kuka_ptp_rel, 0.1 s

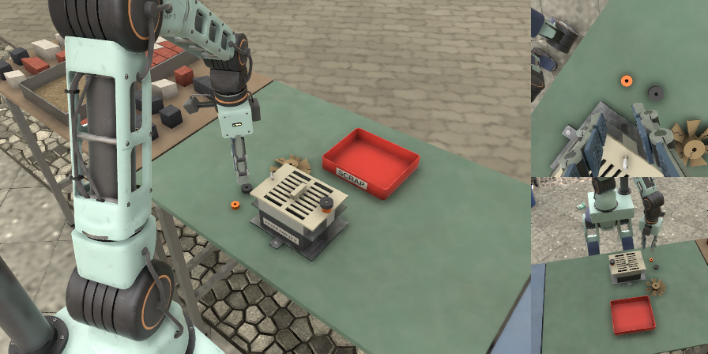R joints -22 17 2 114 -1 50 62, 417 173 135, 0 -1 -100, 60 80 -1, 35. Torso joints 328. Base. Camera -88 -404 812, 52 52 -68, 67 -74 -6

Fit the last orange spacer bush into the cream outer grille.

PTP_REL {A1 0.64, A2 1.95, A3 1.98, A4 0.71, A5 -1.53, A6 -2.73, A7 -8.23}
